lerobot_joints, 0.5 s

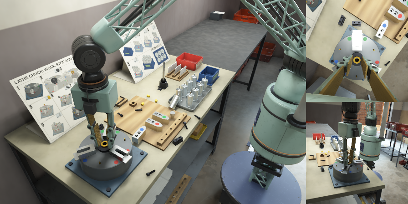R joints -55 48 77 0 56 121, 561 756 115, -1 0 -100, -92 -40 1, 35. Torso joints 77. Base. Camera 94 1133 701, 45 -67 -58, -83 -56 1
{"j1.pos": -54.8, "j2.pos": 48.2, "j3.pos": 76.6, "j4.pos": 0.2, "j5.pos": 55.6, "j6.pos": 121.1, "grip.pos": 20, "t1.pos": 76.8, "forward.pos": 0.0, "left.pos": 0.0, "turn_left.pos": 0.0}

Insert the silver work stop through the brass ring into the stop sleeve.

{"j1.pos": -52.4, "j2.pos": 39.6, "j3.pos": 90.3, "j4.pos": 0.2, "j5.pos": 50.4, "j6.pos": 134.4, "grip.pos": 22, "t1.pos": 76.9, "forward.pos": -0.1, "left.pos": -0.1, "turn_left.pos": 0.0}
